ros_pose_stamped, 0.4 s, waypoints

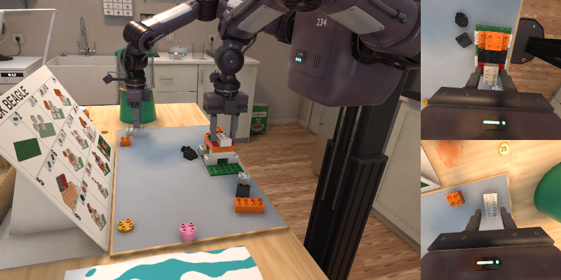R 592 -250 55, 0 0 -100, -14 -99 0, 44. L 370 7 99, 0 0 -100, -100 0 0, 44. Base. Camera 614 698 410, -26 -87 -41, -96 27 5
right_pose: {position: {x: 0.5924, y: -0.2499, z: 0.0554}, orientation: {x: -0.997, y: 0.072, z: 0.000, w: 0.002}}
right_gripper: {position: 0.0438}
left_pose: {position: {x: 0.3701, y: 0.0075, z: 0.0986}, orientation: {x: 0.705, y: -0.709, z: 0.000, w: 0.002}}
left_gripper: {position: 0.0445}
base: {forward: 0.0000, left: 0.0000, turn_left: 0.000}

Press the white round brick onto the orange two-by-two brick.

right_pose: {position: {x: 0.5925, y: -0.2503, z: 0.0550}, orientation: {x: -0.997, y: 0.072, z: 0.000, w: 0.002}}
left_pose: {position: {x: 0.3623, y: 0.0348, z: 0.1300}, orientation: {x: 0.696, y: -0.718, z: -0.001, w: 0.001}}
